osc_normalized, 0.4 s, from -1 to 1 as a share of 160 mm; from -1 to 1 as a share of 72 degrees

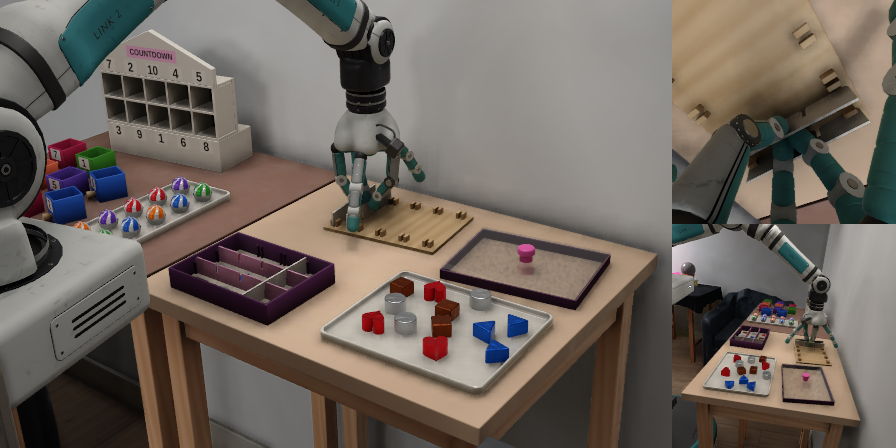R 728 -77 32, 0 0 -100, 8 100 0, 2, tips 0 -8 147, 104 -34 136, 7 7 147, -6 7 149, -104 -34 136. Camera -480 -670 613, 80 43 -42, 46 -89 -4

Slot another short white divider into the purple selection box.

[0.003, 0.002, 0.117, 0.000, 0.000, 0.000, 1.00, 0.000, 0.000, 0.000, -0.006, 0.003, 0.004, 0.000, 0.000, 0.000, 0.000, 0.000, 0.000, 0.000, 0.000, 0.000]
